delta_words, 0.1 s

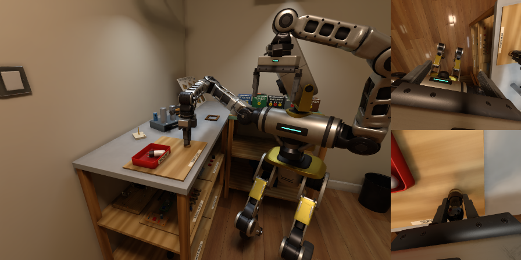R -42 367 784, -1 100 0, 30 1 96, 33. L 256 108 579, 0 100 0, -75 0 66, 110. Base. Camera 408, 0 37 93, 100 1 0

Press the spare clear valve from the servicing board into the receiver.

R close 14 B500500500
